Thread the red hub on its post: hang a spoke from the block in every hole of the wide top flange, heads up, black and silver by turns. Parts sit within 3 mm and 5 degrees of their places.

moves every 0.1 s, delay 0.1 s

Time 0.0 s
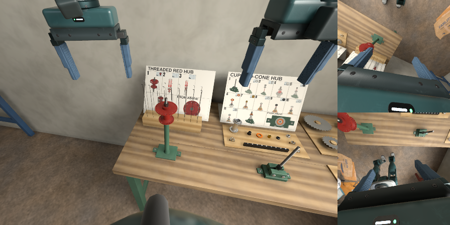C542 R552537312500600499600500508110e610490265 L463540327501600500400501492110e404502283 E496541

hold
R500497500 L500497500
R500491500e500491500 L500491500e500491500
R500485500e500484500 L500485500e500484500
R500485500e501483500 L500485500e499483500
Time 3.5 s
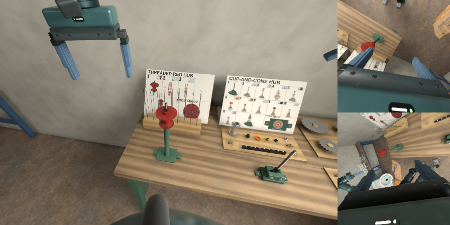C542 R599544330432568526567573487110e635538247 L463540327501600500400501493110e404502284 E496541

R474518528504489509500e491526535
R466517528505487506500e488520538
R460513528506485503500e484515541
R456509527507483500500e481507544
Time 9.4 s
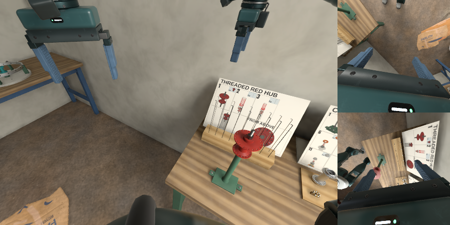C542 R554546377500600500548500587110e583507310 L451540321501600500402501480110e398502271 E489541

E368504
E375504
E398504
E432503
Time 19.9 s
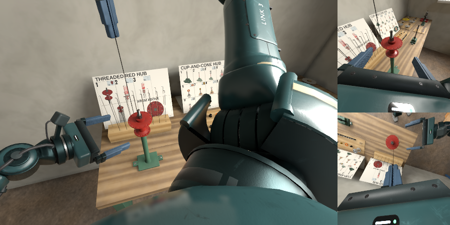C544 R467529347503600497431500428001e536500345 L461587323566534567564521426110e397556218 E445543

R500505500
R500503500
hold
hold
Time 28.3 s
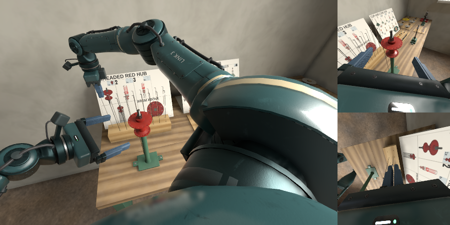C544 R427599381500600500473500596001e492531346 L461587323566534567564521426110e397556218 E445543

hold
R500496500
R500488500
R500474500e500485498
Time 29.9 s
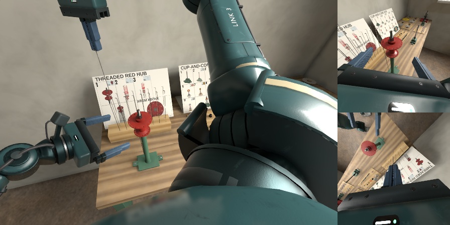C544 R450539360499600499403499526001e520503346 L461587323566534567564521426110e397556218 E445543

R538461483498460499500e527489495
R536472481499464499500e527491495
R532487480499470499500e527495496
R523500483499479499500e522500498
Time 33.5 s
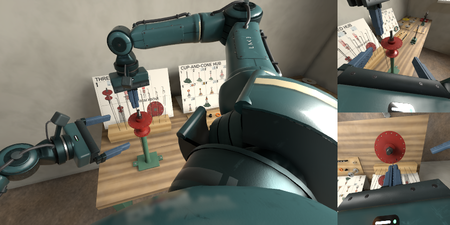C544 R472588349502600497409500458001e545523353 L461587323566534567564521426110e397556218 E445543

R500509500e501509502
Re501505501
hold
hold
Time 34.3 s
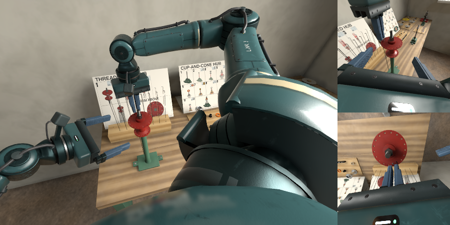C544 R472592349502600497409500458010e545526354 L461587323566534567564521426110e397556218 E445543

hold
R500499500
R500492500
R498484501
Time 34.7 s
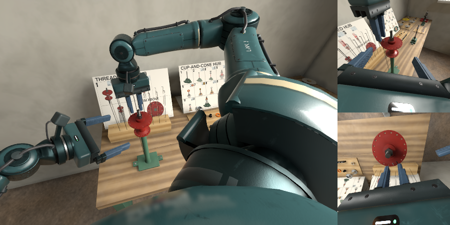C544 R472591348502600497409500458022e545526354 L461587323566534567564521426110e397556218 E445543

R491480507
R483481513500501500500
R473489521500509500500e474487501
R466498526500521500500e465488501
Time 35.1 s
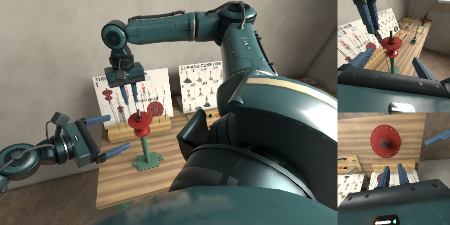C544 R466583353501600497408500460022e542524354 L461587323566534567564521426110e397556218 E445543

R462501529501536500500e462492500
R461502530501547501500e461493498
R462503528501553501500
R464504527502555500500
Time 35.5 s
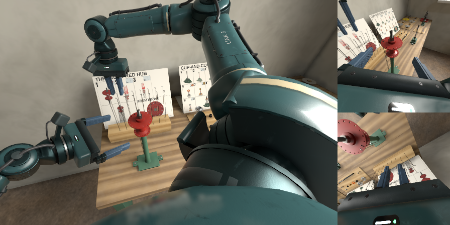C544 R451584365500600497401500515022e526519353 L461587323566534567564521426110e397556218 E445543

R469511524502555500500e462501494
R476518518501554500500
R486521511501550500500
R493522506501543500500e490515501
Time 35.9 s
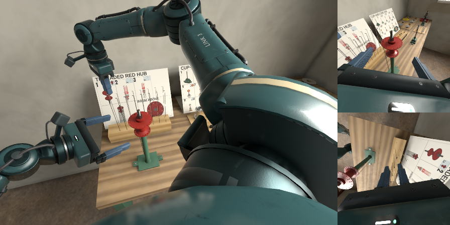C544 R439589374500600499442501581022e510520351 L461587323566534567564521426110e397556218 E445543

R498517503501528500500
R500512501500513500500
R500505500500504500500
hold
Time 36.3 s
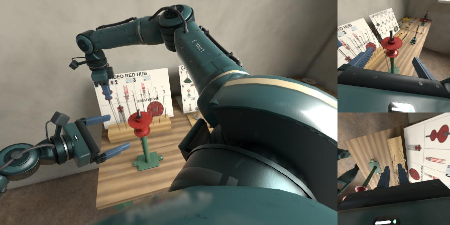C544 R438596375500600500473500596022e507524351 L461587323566534567564521426110e397556218 E445543

hold
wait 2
R501505500
R501509499
R500510499
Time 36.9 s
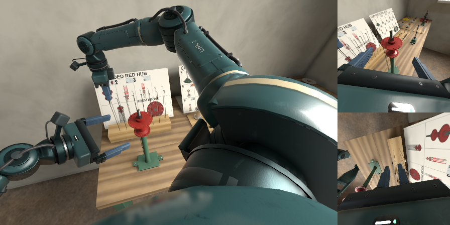C544 R438597375500600500473500596022e507525352 L461587323566534567564521426110e397556218 E445543

R500507500
hold
hold
hold
R500500500500500500478
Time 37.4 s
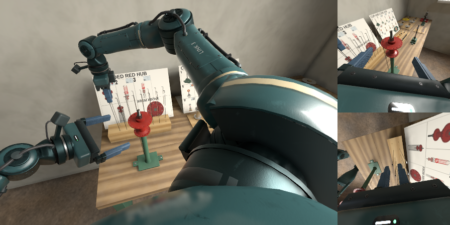C544 R438599375500600500473500596022e507526352 L461587323566534567564521426110e397556218 E445543

hold
hold
hold
hold
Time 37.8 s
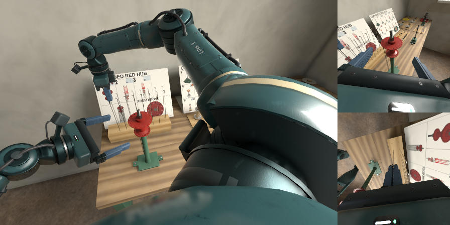C544 R438599375500600500473500596001e507526352 L461587323566534567564521426110e397556218 E445543

hold
R500495500
R499487500
R499473500
R500457500e503480496
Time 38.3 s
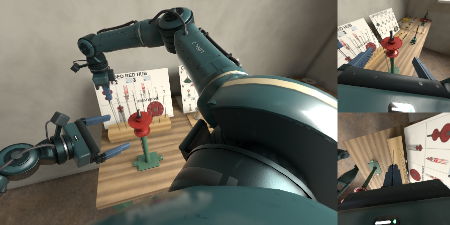C544 R438597375500600500473500596001e507525352 L461587323566534567564521426110e397556218 E445543

R504445498500497500500e507476496
R510440493500490500500e514475496
R518441489500482500500e522476497
R525443484500473500500e529479498
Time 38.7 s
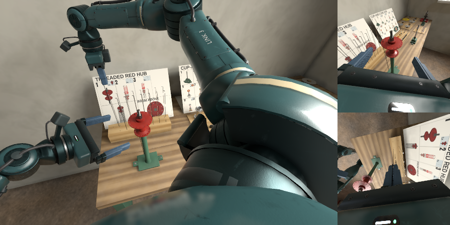C544 R440575374500600500467500594001e511516350 L461587323566534567564521426110e397556218 E445543

R530445482500467500500e532483499
R531446482499464500500e530486498
R531446482499463500500e525487496
R530446481499463500500e521487495
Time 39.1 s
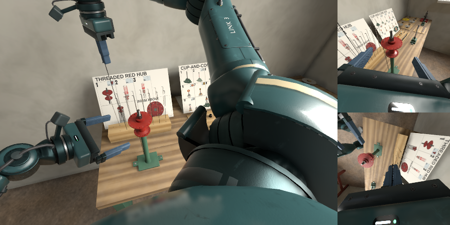C544 R453548366498600499424499565001e526507349 L461587323566534567564521426110e397556218 E445543

R530448480499464499500e518488494
R531452479499464499500e518483491
R532465479499466499500e523483489
R531483479499470499500e526493493
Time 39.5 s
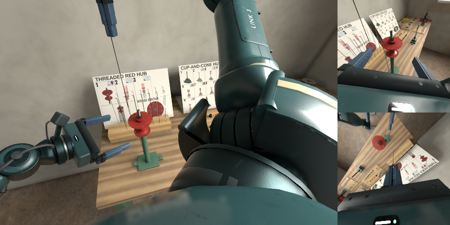C544 R466527357499600498402499518001e536501345 L461587323566534567564521426110e397556218 E445543

R525499483499479499500e522504499
R514508491499489500500
R505509496499496500500
R501506499
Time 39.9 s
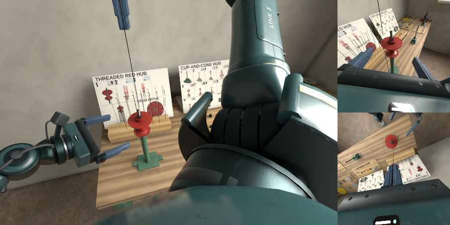C544 R474526351500600497400499492001e542502345 L461587323566534567564521426110e397556218 E445543

hold
R500500500
hold
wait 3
R500502500
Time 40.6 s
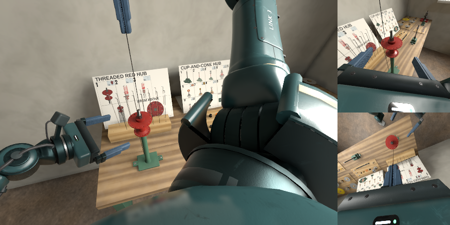C544 R475527351500600496400500491001e543503346 L461587323566534567564521426110e397556218 E445543

R500504500
R500505501
R500506501
R500506500
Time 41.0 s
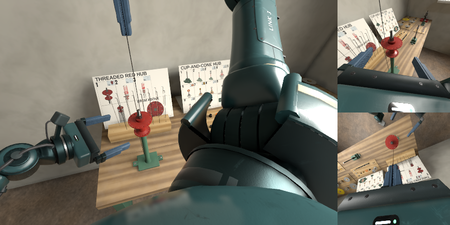C544 R475529351500600496400500491001e543504346 L461587323566534567564521426110e397556218 E445543

R500505499
hold
R500501500
hold
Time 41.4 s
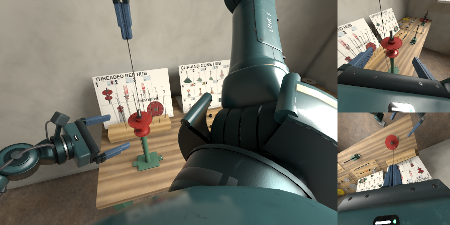C544 R475530351500600496400500492001e543505347 L461587323566534567564521426110e397556218 E445543

hold
R500508500
R500518500
R501533500
R501544500e510518506
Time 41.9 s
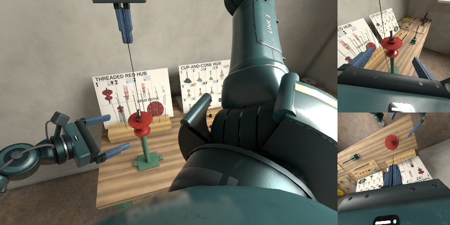C544 R475534351500600496400500491001e544507347 L461587323566534567564521426110e397556218 E445543

R501550500e511518505
R500553499e509519505
R500554499e508520505
R500554500e506520505
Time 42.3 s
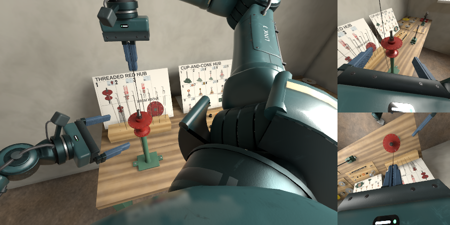C544 R475555351500600496400500492001e548515350 L461587323566534567564521426110e397556218 E445543

R501553500e505518504
R501552499e503520504
R500545499e501519504
R500539499e500514503
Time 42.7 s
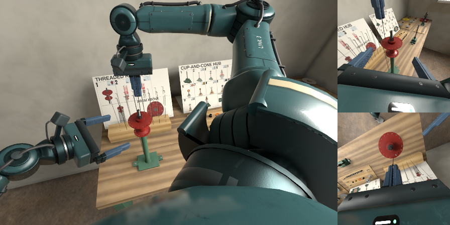C544 R475578350500600496400500492001e550523352 L461587323566534567564521426110e397556218 E445543

R500528500
R501518500
R500508500
hold
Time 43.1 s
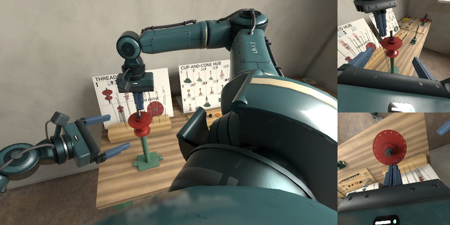C544 R476591350500600496400500492001e550527353 L461587323566534567564521426110e397556218 E445543

R500500500500499500500
hold
hold
R500500500500500500521
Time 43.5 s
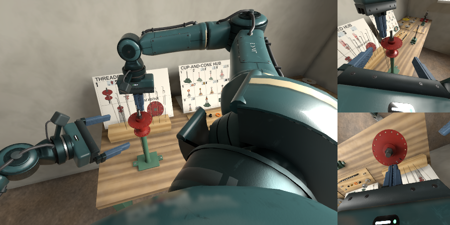C544 R476591350500600496400500491001e550527353 L461587323566534567564521426110e397556218 E445543

hold
hold
hold
R500498500
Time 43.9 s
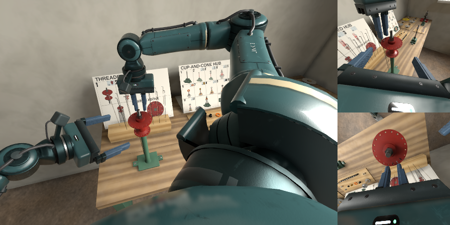C544 R476591350500600496400500491022e550527353 L461587323566534567564521426110e397556218 E445543

R500491500
R498483502
R489480509
R478482517500503500500
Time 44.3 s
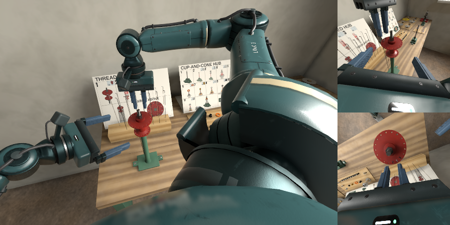C544 R475588350500600496400500491022e550527353 L461587323566534567564521426110e397556218 E445543

R465490528501514500500
R455498537501527500500
R450502541501539500500
R449503542501548500500e442492497
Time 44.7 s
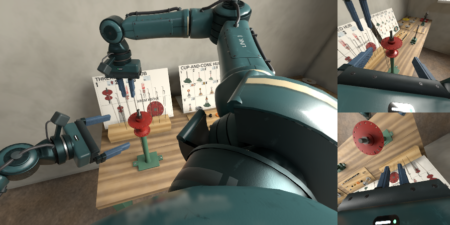C544 R462583362500600497401500511022e536522354 L461587323566534567564521426110e397556218 E445543

R451505541502552500500e440495493
R455508537502551500500
R467518527501549500500
R479527517501544499500
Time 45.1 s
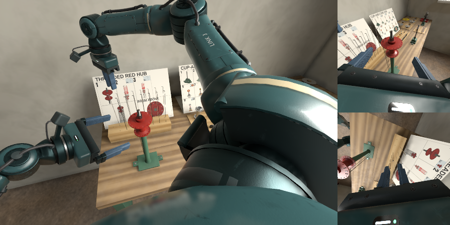C544 R441585379500600499433501574022e510521352 L461587323566534567564521426110e397556218 E445543

R490526509501530499500
R497519504501515500500
R500510501
hold
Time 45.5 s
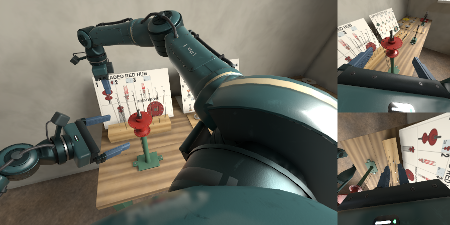C544 R435595383501600499472501596022e501527350 L461587323566534567564521426110e397556218 E445543

hold
hold
hold
R500505501e499497498
R500509501e498501499
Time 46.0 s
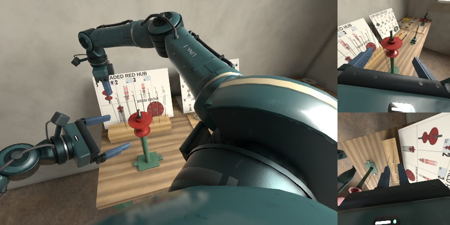C544 R435596383500600500473500596022e501528350 L461587323566534567564521426110e397556218 E445543

R500509500
R500507500
hold
R500501500
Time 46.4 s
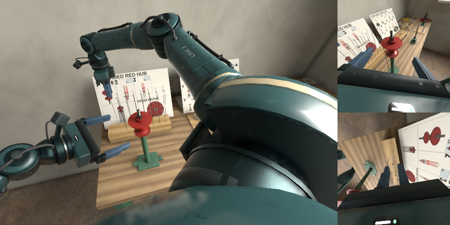C544 R435599383500600500473500596022e500528350 L461587323566534567564521426110e397556218 E445543

hold
hold
R500500500500500500478
hold
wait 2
